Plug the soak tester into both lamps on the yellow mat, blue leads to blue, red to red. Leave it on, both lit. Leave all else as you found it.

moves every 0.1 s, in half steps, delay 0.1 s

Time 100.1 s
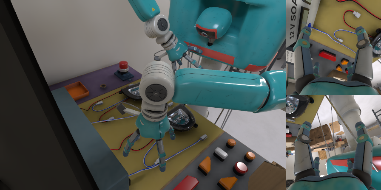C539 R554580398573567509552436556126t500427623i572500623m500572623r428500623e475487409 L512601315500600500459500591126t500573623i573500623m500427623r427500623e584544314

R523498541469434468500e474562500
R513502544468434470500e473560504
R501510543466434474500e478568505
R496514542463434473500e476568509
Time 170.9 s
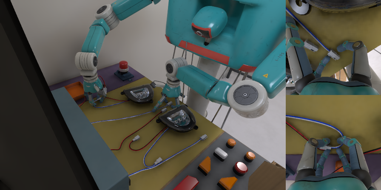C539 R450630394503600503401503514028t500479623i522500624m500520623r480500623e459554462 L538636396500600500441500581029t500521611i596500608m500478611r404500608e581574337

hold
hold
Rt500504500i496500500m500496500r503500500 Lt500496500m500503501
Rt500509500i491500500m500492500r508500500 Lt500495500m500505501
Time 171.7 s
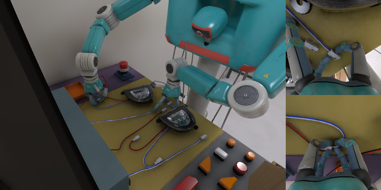C539 R450631395503600503401503514009t500487621i510500620m500509620r488500621e459555461 L538636395500600500441500581018t500515611i596500608m500484611r404500608e581574337

Rr511500495 Lt500496500m500505500
Lt500496500m500505500
Rm500492496 L501500502t500500499m500502499
Rr511500494 Lt500498497i498500502m500505496r502500501
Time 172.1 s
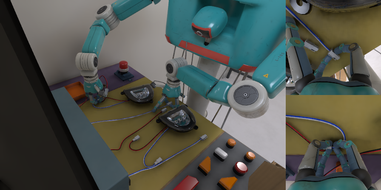C539 R450631395503600503401503514008t500488622i508500620m500508620r488500621e459555461 L538636395500600500441500581012t500512612i596500608m500486611r404500608e581574337

Lt500496496i495500504m500508494r504500504
L501500502t500494496m500508494r505500504
Li495500504m500508496r505500504
Li495500504r505500504
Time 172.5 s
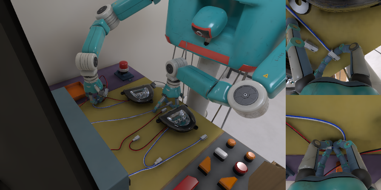C539 R450631395503600503401503514008t500487622i508500620m500508620r488500621e459555461 L539636395500600500441500581010t500511610i593500611m500488609r408500612e581574337

Lr505500504
Li495500504r506500504
hold
L501498502t500494496i495500504m500510494r505500503
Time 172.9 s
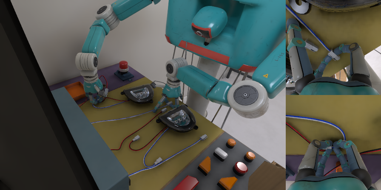C539 R450631394503600503401503514008t500487622i508500620m500508620r488500621e459555461 L539636395500600500441500581010t500511610i592500612m500488610r415500617e581574337

L498492501t500491493m500514489r505500503
L496486501t500490493m500515489r505500503
L494482502i494500504m500515489
L494482502t500490493i496500503r503500501
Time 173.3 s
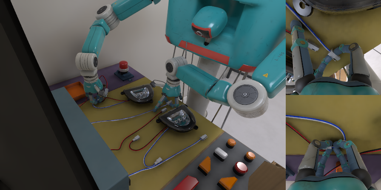C539 R450631394503600503401503514008t500487622i508500620m500508620r488500621e459555461 L538634396500600500441500581009t500511610i588500616m500489609r420500620e580574337

L496488501i497500502
Li497500502r502500501
Li498500501r503500501
hold
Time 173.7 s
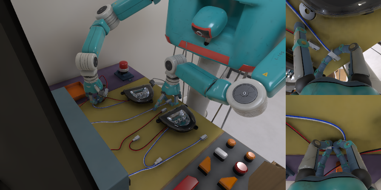C539 R450631394503600503401503514008t500487622i508500620m500508620r488500621e459555461 L537633396500600500441500581008t500510610i584500618m500489609r423500621e579573337

Li499500501
R501498502503500495500t500504498i497500499m500497499r507500497 Li497500501
R501498502507500489500t500498500i505500502m500505502r498500500
R505496503510500487500t500494501i510500503m500511503r493500502 Li499500500
